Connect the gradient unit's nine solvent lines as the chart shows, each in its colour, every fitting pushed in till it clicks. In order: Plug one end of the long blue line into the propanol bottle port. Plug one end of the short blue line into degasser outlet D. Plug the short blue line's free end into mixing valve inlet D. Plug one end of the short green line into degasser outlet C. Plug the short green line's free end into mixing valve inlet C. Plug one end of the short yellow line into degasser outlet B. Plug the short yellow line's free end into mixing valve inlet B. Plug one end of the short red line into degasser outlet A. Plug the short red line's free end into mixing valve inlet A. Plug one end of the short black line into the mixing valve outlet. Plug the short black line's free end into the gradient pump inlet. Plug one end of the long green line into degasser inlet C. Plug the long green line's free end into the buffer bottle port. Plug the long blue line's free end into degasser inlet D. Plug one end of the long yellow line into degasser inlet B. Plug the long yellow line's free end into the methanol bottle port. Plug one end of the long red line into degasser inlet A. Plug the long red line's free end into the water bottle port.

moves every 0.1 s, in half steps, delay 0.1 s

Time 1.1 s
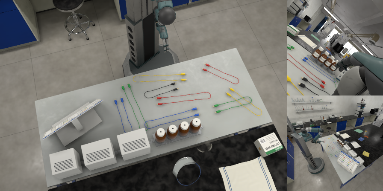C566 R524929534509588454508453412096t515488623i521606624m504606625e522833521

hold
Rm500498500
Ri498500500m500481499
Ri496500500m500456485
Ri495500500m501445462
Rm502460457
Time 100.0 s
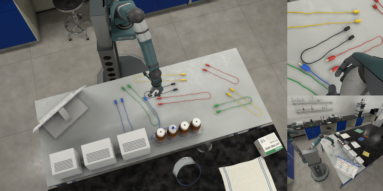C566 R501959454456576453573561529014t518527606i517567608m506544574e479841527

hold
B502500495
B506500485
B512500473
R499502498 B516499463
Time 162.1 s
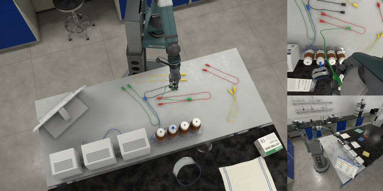C566 R524888427477531408546587518000t517538605i519560607m506545562e514815551

R425576453499518498500
R426578455499516498500
R428580456500516500500
R429584458500514500500
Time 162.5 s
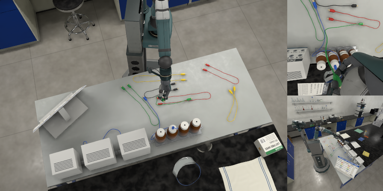C566 R511902419468531410547587513000t517538605i519560607m506545562e514817541

R431584457500514500500
R431584457500514500500
R431584461500514500500
R425580470504514500500
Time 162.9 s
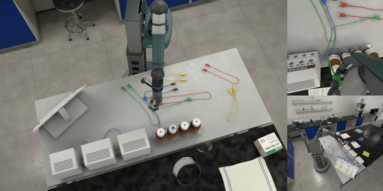C566 R497919411460531414548587509000t517538605i519560607m506545562e511824525

R418576482509516499500
R415576493511516498500t505518490
R417578500511514498500
R419580503511514498500
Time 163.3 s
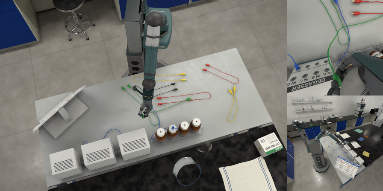C566 R481935408452536420550586509000t517538605i519560607m506545562e505832513

R424582504511514498500
R428586502511512498500
R432588498511512498500
R438592492511510498500
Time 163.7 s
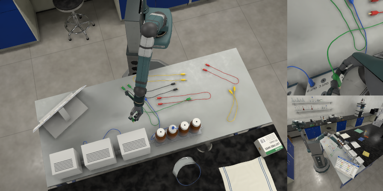C566 R465953408445543428552585512000t518538605i519560606m506545562e498843504

R446592483510508497500
R463580468510504497500
R481562455508500498500
R497536451
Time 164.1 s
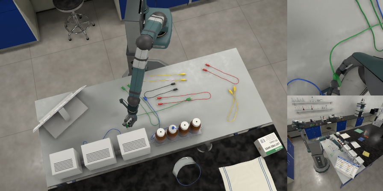C566 R455971403443549434554583515000t518538605i519560606m506545562e491858494

R508514454502498499500t504516491i503484490
R509500472t503514493i502485492
R506498490t502510495i502489494m500500499
Rt501507498i500492496
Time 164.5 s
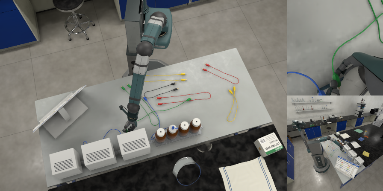C566 R456974396444551435555582517000t519537605i520560607m506545562e491868489

Rt501507497
Ri501492496
hold
R500500500
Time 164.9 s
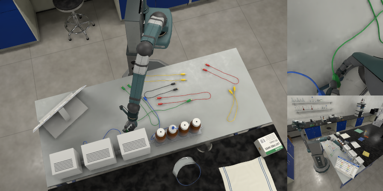C566 R456974396444551435555582517001t519537606i518560607m506545562e491868489

R502500492504496500500
R505502485510490501500
R504500484508490502500
R503500489504496500500
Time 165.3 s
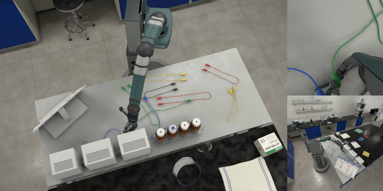C566 R457974394447553434553581523001t519537606i518560607m506545562e491870488

R501498490
R503500489
hold
Rt500509496m500500501
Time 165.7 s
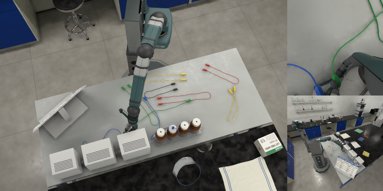C566 R457975392447554435553581524001t520537606i518560607m506545562e491873487

Rt500512494i502490494
Rt501514493i503488493
Rt501516490i503485491
R501500495502500499500t501518489i502483490
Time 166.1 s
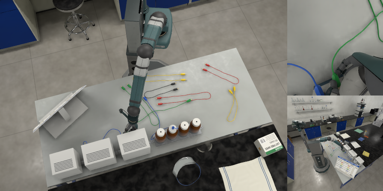C566 R457974392447554435553581524000t520537606i521560607m506545562e491873487

R501500490506500499500t501519489i501482489
R502498487506500499500
R503496485504498500500i503483489
R502496487504498500500
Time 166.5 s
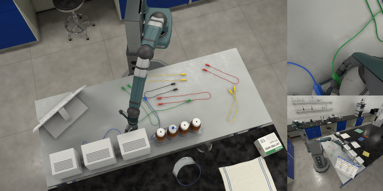C566 R458975391448557437554580527000t520538605i519560606m506545562e491875487

R501496486
R502498483502498499500
R503496482
R503496482500498500500
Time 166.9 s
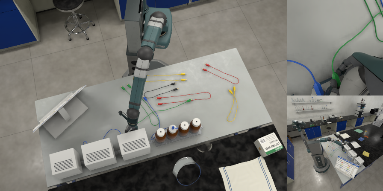C566 R458974390449559437554579530000t521538605i519560606m506545562e491877486

R502498483
R501496486500500500500
R503496485
R502496483
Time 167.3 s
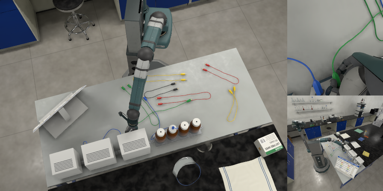C566 R458974389449559438554578531000t521539605i519560606m506545562e491879485

hold
hold
R500498493
R499500498500502500500
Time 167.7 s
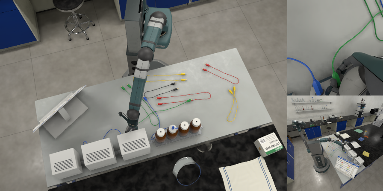C566 R458974389449559437554579531000t521539605i519560606m506545562e491879486

R498500501
hold
hold
R501500497t500514492i502486493
Rt500505497i501495498
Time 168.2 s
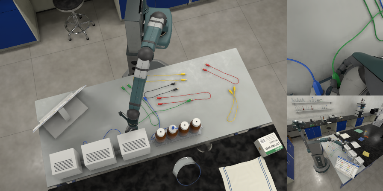C566 R458974389449560438554578531000t520538605i518561607m506545562e491878486

Rt500499500i500501500
R500500496t500497501i500503500
Rt500497502i500503500
hold
R500500500t500498500
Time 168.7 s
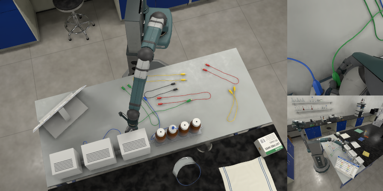C566 R458975389449560438554578531005t521535606i519564607m506545562e491879486

Rt499497499m500499504
Rt498496499i499500500m500499506
Rt498496500i499500501m500500506
Rt498497501m500500506
Rm500499504
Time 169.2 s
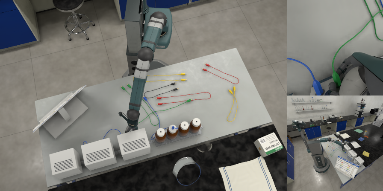C566 R458975389449560438554578531009t519531606i518564607m506544568e491879486

Rm500499503
Rt498498500
hold
R503496501t498496500i500502500
R513482515500498500500t498496500m500500501
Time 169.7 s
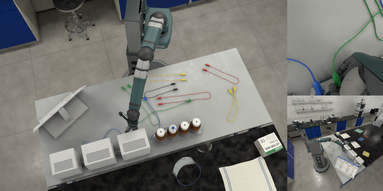C566 R458974389449559438554578530011t518529606i518565608m506543572e491878486

R530468531499500498500t497496501
R553462548496518493500m500500501
R571464556491536484500t500501500m500500501
R587472558491546480500t501501500
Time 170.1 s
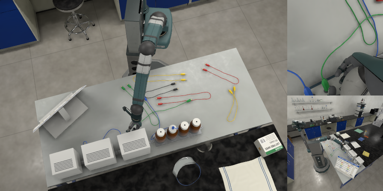C566 R468967398445560442561576520015t516526607i518566608m506543574e496862490

R595478561489548476500
R599484560489548476500
R601486559489548474500
R602490557491546473500
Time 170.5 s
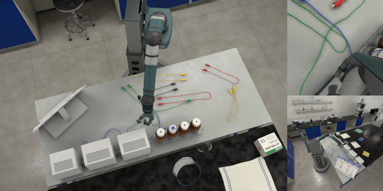C566 R485964410438564455574567494014t517526607i518566608m506543574e503852495

R604492556490546471500
R604494556492544470500
R602494557494544469500
R602498557494542469500
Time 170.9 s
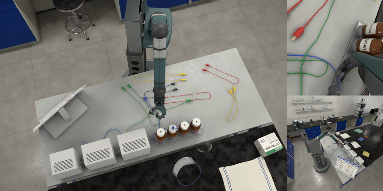C566 R505963422440575470579549465014t517526607i518566608m506543574e512842502

R602500557494542466500
R604502556494542466500
R602504557496540465500
R601508555498540464500
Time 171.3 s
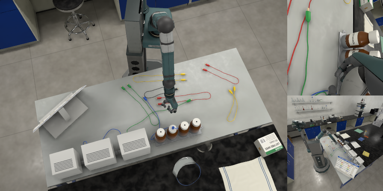C566 R529964436455588484573526437014t517526607i518566608m506543574e521836509

R601510555500540463500
R601516555501538462500
R599522556503536461500
R594532554503536461500
